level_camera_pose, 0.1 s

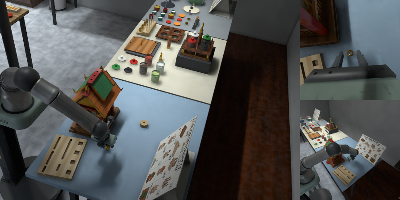R -96 1224 1030, 13 91 40, 95 0 -31, 42. Base. Camera 2149, 6 66 75, 100 -10 0
R476806507513591540595500469042 B500500500

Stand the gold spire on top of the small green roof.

R476810507513591540595500469042
